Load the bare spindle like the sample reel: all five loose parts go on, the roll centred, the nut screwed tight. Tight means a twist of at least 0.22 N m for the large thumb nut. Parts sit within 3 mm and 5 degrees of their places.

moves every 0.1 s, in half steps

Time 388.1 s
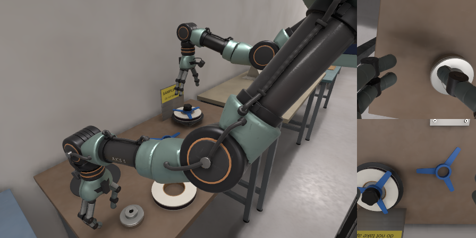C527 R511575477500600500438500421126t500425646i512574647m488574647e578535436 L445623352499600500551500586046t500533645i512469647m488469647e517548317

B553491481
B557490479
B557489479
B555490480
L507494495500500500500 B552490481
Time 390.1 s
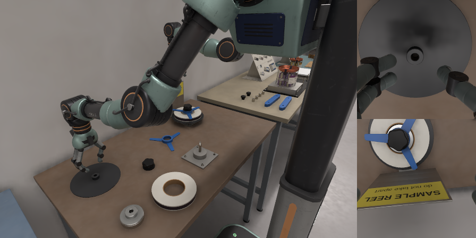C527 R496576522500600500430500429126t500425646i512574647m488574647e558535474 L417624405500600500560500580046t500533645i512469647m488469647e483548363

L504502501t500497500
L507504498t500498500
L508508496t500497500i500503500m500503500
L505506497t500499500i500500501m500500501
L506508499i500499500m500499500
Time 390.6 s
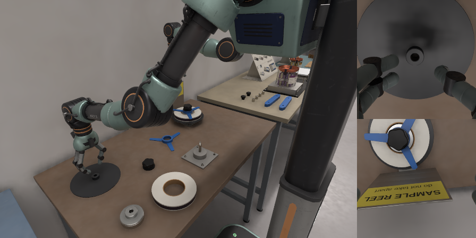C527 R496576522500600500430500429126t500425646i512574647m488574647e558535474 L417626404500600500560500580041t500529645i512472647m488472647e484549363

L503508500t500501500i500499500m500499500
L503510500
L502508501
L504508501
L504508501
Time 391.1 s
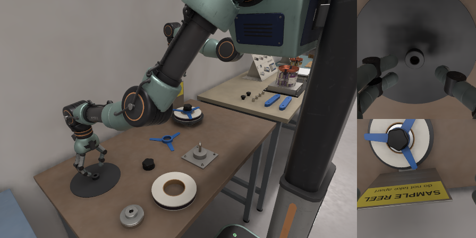C527 R496576522500600500430500429126t500425646i512574647m488574647e558535474 L417629404500600500560500580042t500530645i512471647m488471647e484548364

L504510498
L503508500
L503508500
L503508500
L503510500
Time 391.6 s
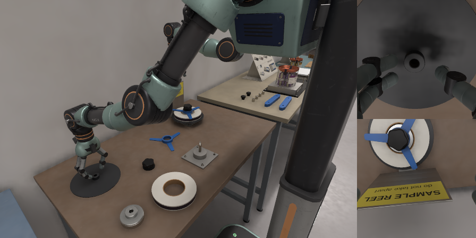C527 R496576522500600500430500429126t500425646i512574647m488574647e558535474 L418632404500600500560500580042t500530645i512471647m488471647e483548366

L503508500
L503508500
L503508500
L503508500
L504508498
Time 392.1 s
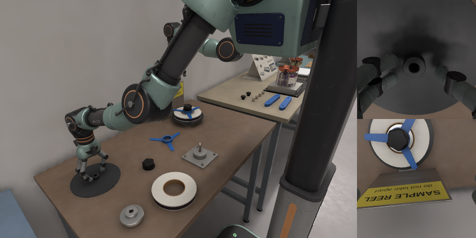C527 R496576522500600500430500429126t500425646i512574647m488574647e558535474 L417635404500600500560500580042t500530645i512471647m488471647e483548367

L503508500
L503510500
L503508500
L503508500
L503504500t500492500i500509500m500509500
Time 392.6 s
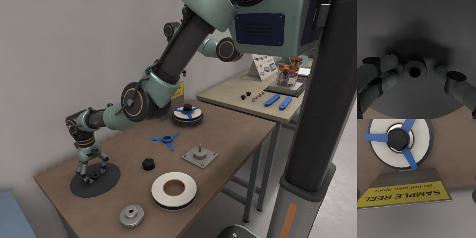C527 R496576522500600500430500429126t500425646i512574647m488574647e558535474 L417637404500600500560500580041t500530645i512472646m488472646e482547369

L504496501t500488500i500512500m500512500
Lt500488500i500512500m500512500
Lt500499500i500501500m500501500
Lt500497499i500503499m500502499
hold
Lt500496499i500504499m500503499
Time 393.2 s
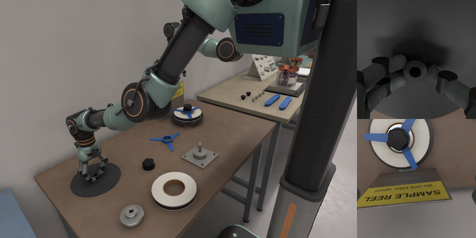C527 R496576522500600500430500429126t500425646i512574647m488574647e558535474 L418637404500600500560500580020t500519645i512481646m488482646e482547369

Lt500492498i500507498m500506499
Lt500487496i500511497m500510498
Lt500486495i500512496m500510497
Lt500488496i500510497m500508497
Lt500490496i500509497
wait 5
L504494501
L506492499
hold
hold
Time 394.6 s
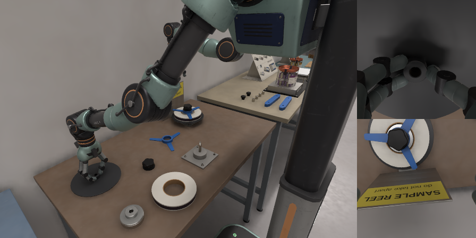C527 R496576522500600500430500429126t500425646i512574647m488574647e558535474 L418636404500600500560500580019t500519645i512482646m488484646e483548368

hold
L510474500
L520452503
L551444507
L583448511t500489496
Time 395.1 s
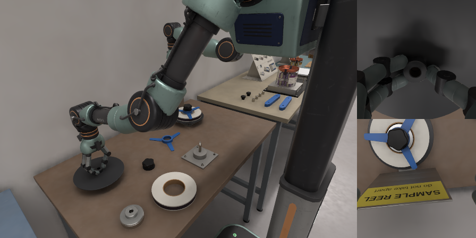C527 R496576522500600500430500429126t500425646i512574647m488574647e558535474 L424628405500600500560500580019t500519645i512482646m488483646e487551362

L605454516t500487495i500511497m500509497
L612460519t500485494i500512496m500510496
L615466519i500513496m500511496
L612468519
L610468518
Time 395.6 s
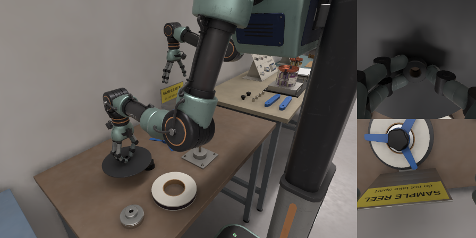C527 R496576522500600500430500429126t500425646i512574647m488574647e557535474 L452619410499600500560500580018t500518645i512482647m488484646e508559354

L610468518
L605470516
L593474514
L573480511
L549484508
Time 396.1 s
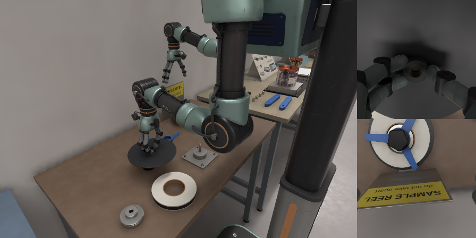C527 R497576522500600500430500429126t500425646i512574647m488574647e557535474 L475613413500600500560500580018t500518645i512483647m488484646e531561357

L523490503
L510496500
hold
hold
hold
hold
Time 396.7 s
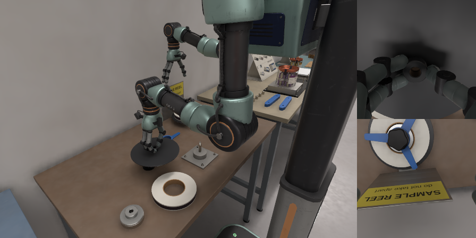C527 R496576522500600500430500429126t500425646i512574647m488574647e557535474 L477612414500600500560500580018t500518645i512483647m488484646e534561358

L503498500
hold
L501500498
hold
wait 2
B499497500
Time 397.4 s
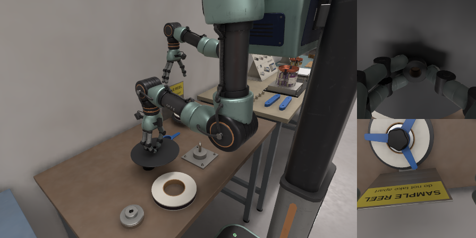C527 R496576522500600500430500429126t500425646i512574647m488574647e557535474 L477613414500600500560500580018t500518645i512483647m488484646e534561358

B495487500
B489473500
B484460500
B480450500
B478443500
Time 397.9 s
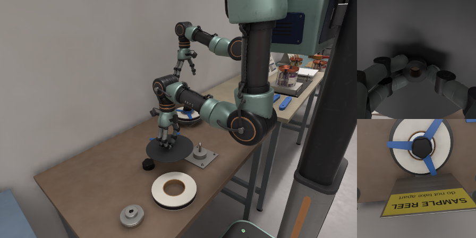C527 R514576530500600500430500429126t500425646i512574647m488574647e572535481 L494613421500600500560500580018t500518645i512483647m488484646e549561365

B477440500
B478443500
B480449501
B483458501
B488470500
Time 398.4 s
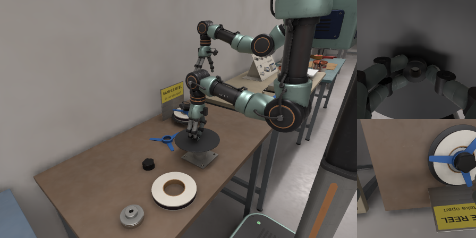C527 R540576542500600500430500429126t500425646i512574647m488574647e599535493 L521612433500600500560501580018t500518645i512483647m488484646e576561377

B494484500
hold
hold
hold
hold
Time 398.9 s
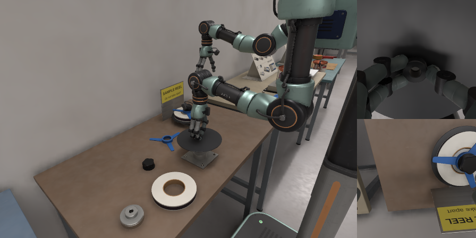C527 R540576542501600500430500429126t500425646i512574647m488574647e602535495 L521613433500600500560500580018t500518645i512483647m488484646e579561378

hold
hold
hold
hold
hold
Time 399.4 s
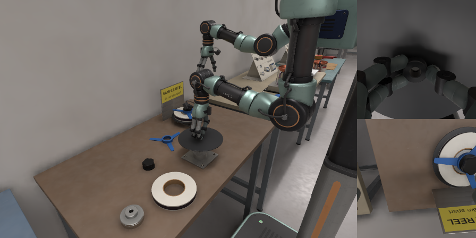C527 R542576543500600500430500429126t500425646i512574647m488574647e603535495 L523612434500600500560500580018t500518645i512483647m488484646e580561378

hold
hold
L506500499
L507504498
L506508499
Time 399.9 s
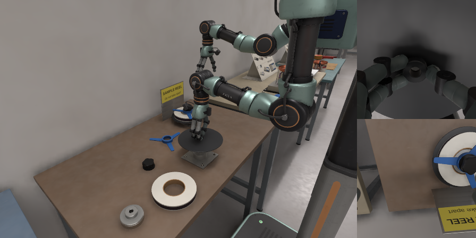C527 R542576543500600500430500429126t500425646i512574647m488574647e603535495 L523613434500600500560500580018t500518645i512483647m488484646e580561378

L503508500
L501510498
L501508498
L501508498
L503508500
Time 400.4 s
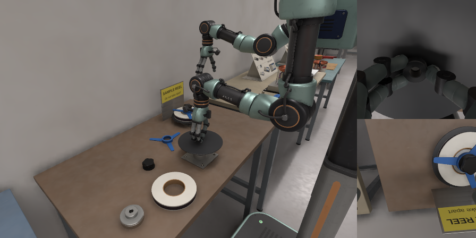C527 R541576542500600500430500429126t500425646i512574647m488574647e603535495 L523616434500600500560500580018t500518645i512483647m488484646e580561378

L503510500
L503508500
L501508498
L501508498
L501510498
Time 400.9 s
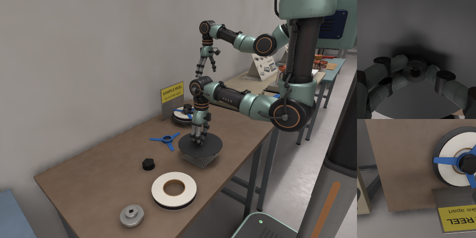C527 R541576542500600500430500429126t500425646i512574647m488574647e603535495 L523619434500600500560500580018t500518645i512483647m488484646e580561378

L503510500
L503508500
L503508500
L503508500
L503508500
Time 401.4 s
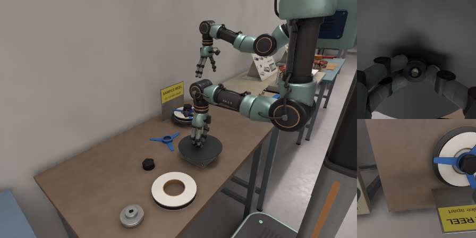C527 R541576542500600500430500429126t500425646i512574647m488574647e603535495 L523622434500600500560500580018t500518645i512482647m488484646e580561378

L503508500
L501508498
L501508498
L503510500
L503510500
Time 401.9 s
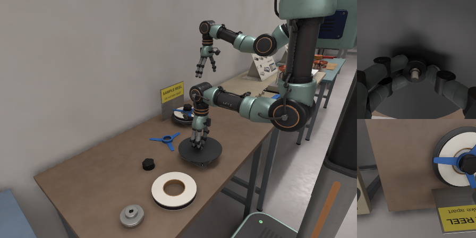C527 R541576542500600500430500429126t500425646i512574647m488574647e603535495 L523625434500600500560500580018t500518645i512482647m488484646e580561378

L503508500
L501508498
L501508498
L503508500
L503508500
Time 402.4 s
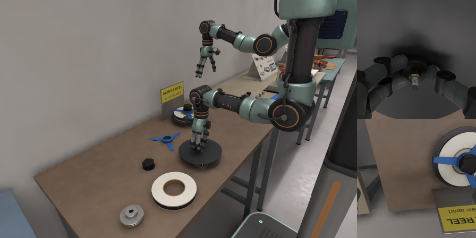C527 R541576542500600500430500429126t500425646i512574647m488574647e603535495 L523628434500600500560500580018t500518645i512482647m488484646e580561378

L503510500
L501510498
L503508500
L503498500
hold
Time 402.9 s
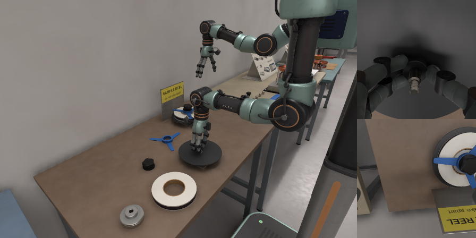C527 R542576542500600500430500429126t500425646i512574647m488574647e603535495 L523629434500600500560500580018t500518645i512482647m488484646e580561378

hold
hold
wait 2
L503496500t500488496i500511496m500509497
Lt500496499i500504499m500503499
Lt500501500i500499500m500499500
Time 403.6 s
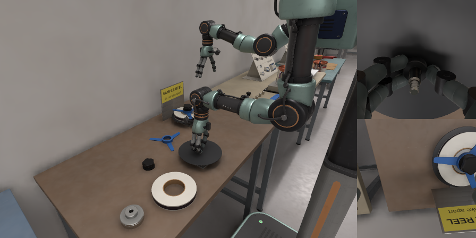C527 R541576542500600500430500429126t500425646i512574647m488574647e603535495 L523629434500600500560500580019t500519645i512482647m488484646e580561378

L503492500
L503474500t500501500i500499500m500499500
L501450498t500502500i500498500m500498500
L496428492t500507500i500493500m500493500
L490420484t500516500i500485500m500484500
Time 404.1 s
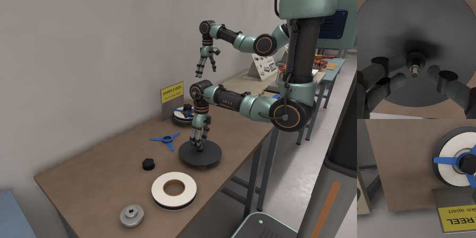C527 R542576543500600500430500429126t500425646i512574647m488574647e603535495 L523621433500600500560500580026t500522645i512479647m488480646e580561377

L473438463t500522500i500478500m500477500
L456464443t500527500i500474499m500473500
L440492420t500520500i500479499m500478500
L432506411
L430514407i500494500
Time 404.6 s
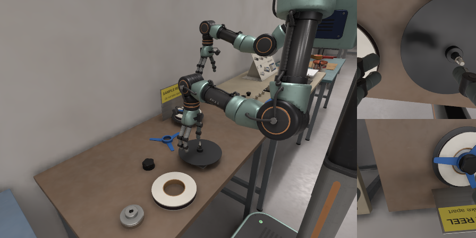C527 R541576542500600500430500429126t500425646i512574647m488574647e603535495 L511613418500600500560500580086t500552646i512449646m488449647e563557358

L429514406
L432516409t500501500
L431516410
L429516409
L429514409
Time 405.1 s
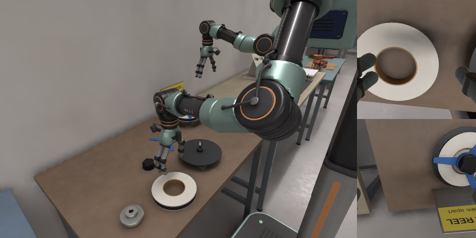C527 R541576542500600500430500429126t500425646i512574647m488574647e603535495 L491618395500600500560500580090t500554646i512447647m488447647e543540337

L432516409
L430516407
L431514410
L431514410
L437514418
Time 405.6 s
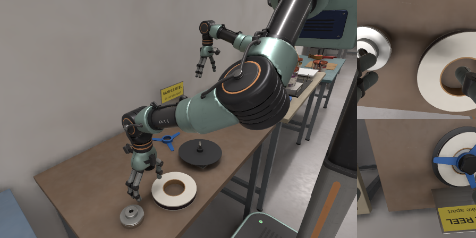C527 R541576542500600500430500429126t500425646i512574647m488574647e603535495 L473622371500600500560500580090t500554646i512447647m488447647e534530332

L444512426
L457508441
L472504461
L489500481
L499498492
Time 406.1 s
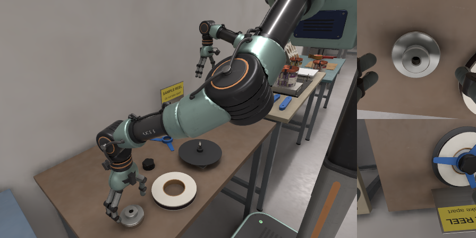C527 R541576542500600500430500429126t500425646i512574647m488574647e603535495 L462625358500600500560500580090t500554646i512447647m488447647e530529335

hold
hold
L502512501t500497500i500504500m500503500
L500528500t500495500i500503500
L502542501t500497500m500503500
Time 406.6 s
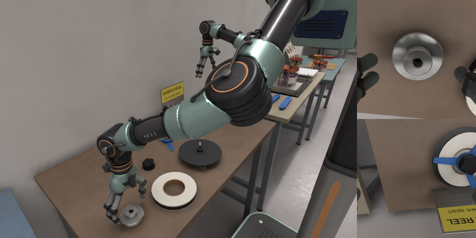C527 R541576542500600500430500429126t500425646i512574647m488574647e603535495 L462628358500600500560500580086t500552646i512449647m488449647e530532338

L503544500t500496500i500503500m500504500
L504540501t500490500i500508500m500508500
L503526500t500496500i500505500m500504500
L503512500t500492500i500511500m500511500
L504504498t500502500i500501500m500502500
